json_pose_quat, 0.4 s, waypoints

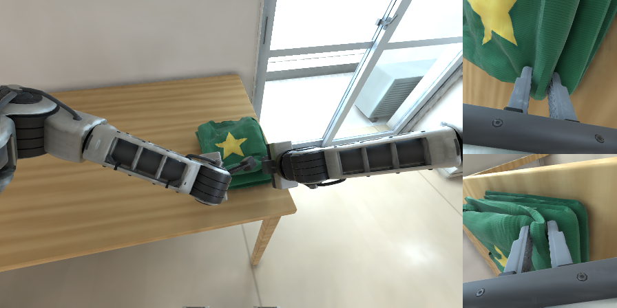R 463 -101 55, 60 22 -77, -76 -16 -63, 20. L 431 46 55, 64 4 -77, -76 -16 -63, 21. Base. Head 0 50. Camera 117 0 515, 64 0 -77, 0 -100 0
{"right": {"position": [0.463, -0.101, 0.055], "rotation": [0.288, -0.739, 0.583, -0.177], "gripper": 0.020}, "left": {"position": [0.431, 0.046, 0.055], "rotation": [0.234, -0.722, 0.603, -0.245], "gripper": 0.021}, "base": [0.000, 0.000, 0.000], "head": [0.001, 0.874]}

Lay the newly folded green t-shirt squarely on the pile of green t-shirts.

{"right": {"position": [0.436, -0.107, 0.062], "rotation": [0.274, -0.744, 0.587, -0.166], "gripper": 0.026}, "left": {"position": [0.404, 0.041, 0.063], "rotation": [0.220, -0.728, 0.607, -0.232], "gripper": 0.027}}
